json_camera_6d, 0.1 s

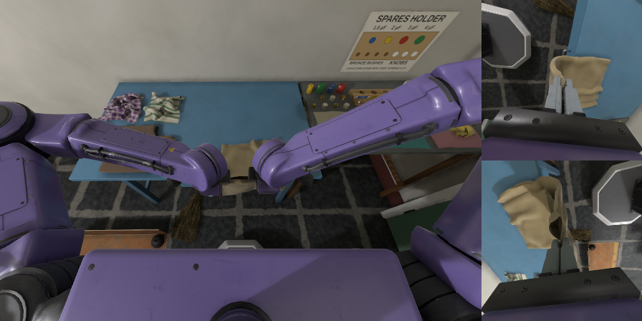R 62 60 532, -3 26 97, 0 97 -26, 6. L -73 67 544, 0 26 97, 0 -97 26, 9. Base. Head 0 60. Camera 1520, 0 -50 -87
{"right": {"position": [0.062, 0.060, 0.532], "rotation": [0.999, 0.010, 0.032, -0.001, 0.966, -0.260], "gripper": 0.006}, "left": {"position": [-0.073, 0.067, 0.544], "rotation": [-1.000, 0.002, 0.001, -0.001, -0.965, 0.261], "gripper": 0.009}, "base": [0.000, 0.000, 0.000], "head": [0.000, 1.047]}

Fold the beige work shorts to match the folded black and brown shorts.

{"right": {"position": [0.062, 0.076, 0.560], "rotation": [0.999, 0.009, 0.032, -0.001, 0.965, -0.261], "gripper": 0.004}, "left": {"position": [-0.073, 0.083, 0.572], "rotation": [-1.000, 0.001, 0.001, -0.001, -0.965, 0.261], "gripper": 0.005}, "base": [0.000, 0.000, 0.000], "head": [0.000, 1.047]}
